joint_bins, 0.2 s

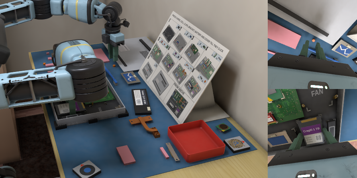R joints 129 21 -101 118 -87 79 -84, 388 -40 26, -1 0 -100, 1 -100 0, 69. L joints 124 34 -94 67 -87 89 50, 640 267 46, 0 1 -100, 27 -96 -1, 24. Torso joints 342. Base. Camera 230 -1154 734, 29 82 -50, 94 -33 1

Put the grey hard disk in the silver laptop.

128 128 128 128 128 128 128 138 128 128 128 128 128 128 128 56 128 128 128 128
